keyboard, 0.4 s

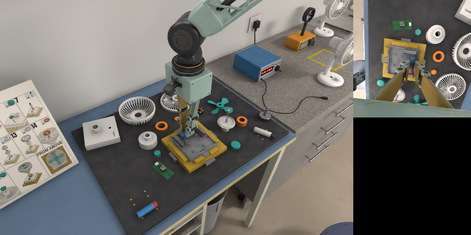R 26 616 590, 0 100 0, -58 0 81, 15. Camera 689, -1 69 72, 100 2 0

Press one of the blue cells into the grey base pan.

> f11 x7
